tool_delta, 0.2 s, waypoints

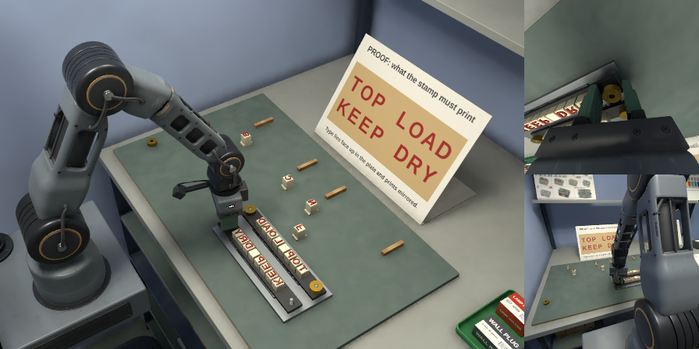R -84 1012 931, 0 100 1, -27 -1 96, 34. Base. Camera 1070, 0 69 73, 100 0 0

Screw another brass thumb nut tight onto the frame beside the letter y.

R500500500501500500480 B500500500
